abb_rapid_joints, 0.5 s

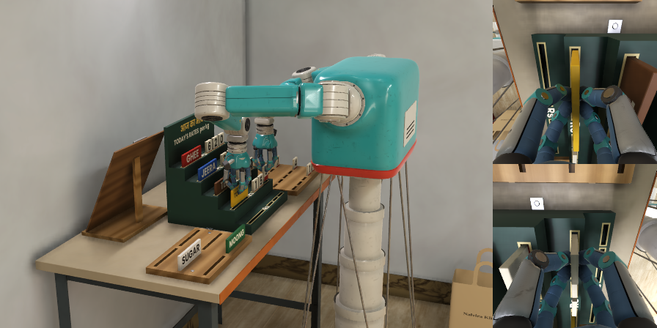R joints 69 40 -78 110 -106 82 128, 381 -120 901, 0 0 -100, -72 69 0, 9, tips 0 -11 122, 11 0 122, 0 11 122, -11 0 122. L joints 85 42 -97 111 -97 66 133, 379 126 901, 0 0 -100, 70 71 0, 8, tips 0 12 122, 10 0 123, 0 -10 122, -13 0 122. Torso joints 503. Base. Camera -454 2049 1618, 37 -88 -29, -92 -38 -1
T_ROB_R: MoveAbsJ [69.2,40.1,-78.3,110.0,-105.7,82.3,127.8], vmax, fine, tool0;
T_ROB_R: g_MoveTo 9.1;
T_ROB_R: Set_thumb [0.0,-11.4,122.1];
T_ROB_R: Set_index [10.8,0.0,122.3];
T_ROB_R: Set_middle [0.0,11.1,122.0];
T_ROB_R: Set_ring [-11.3,0.0,122.2];
T_ROB_L: MoveAbsJ [85.0,41.8,-97.4,111.1,-97.4,65.5,132.8], vmax, fine, tool0;
T_ROB_L: g_MoveTo 8.4;
T_ROB_L: Set_thumb [0.0,12.1,122.4];
T_ROB_L: Set_index [9.9,0.0,122.7];
T_ROB_L: Set_middle [0.0,-9.7,122.4];
T_ROB_L: Set_ring [-12.7,0.0,122.1];
Set_torso [502.8];
Set_base [0.0,0.0,0.0];

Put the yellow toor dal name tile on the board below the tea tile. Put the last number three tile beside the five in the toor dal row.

T_ROB_R: MoveAbsJ [68.5,39.8,-78.7,109.5,-106.6,81.7,127.6], vmax, fine, tool0;
T_ROB_R: g_MoveTo 0.0;
T_ROB_R: Set_thumb [0.0,2.5,113.8];
T_ROB_R: Set_index [-12.2,0.0,107.0];
T_ROB_R: Set_middle [0.0,-10.2,108.5];
T_ROB_R: Set_ring [10.4,0.0,107.2];
T_ROB_L: MoveAbsJ [84.1,41.4,-98.0,110.6,-98.4,64.9,132.4], vmax, fine, tool0;
T_ROB_L: g_MoveTo 0.0;
T_ROB_L: Set_thumb [0.0,-3.3,113.2];
T_ROB_L: Set_index [-12.1,1.0,108.6];
T_ROB_L: Set_middle [0.0,11.7,107.8];
T_ROB_L: Set_ring [8.3,1.0,109.0];
Set_base [0.1,0.0,0.0];
